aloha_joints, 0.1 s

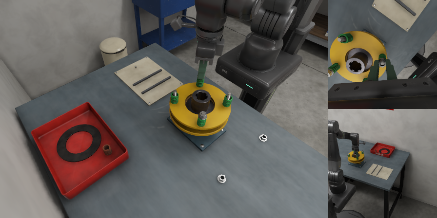R joints -10 20 104 0 57 63, 438 2 172, 0 0 -100, -80 -60 0, 16. Torso joints 493. Base. Camera 843 299 581, -41 -49 -77, -76 65 -1
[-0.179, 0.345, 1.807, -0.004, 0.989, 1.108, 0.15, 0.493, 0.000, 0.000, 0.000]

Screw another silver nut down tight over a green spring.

[-0.180, 0.347, 1.808, -0.003, 0.988, 1.628, 0.07, 0.492, 0.000, 0.000, 0.000]
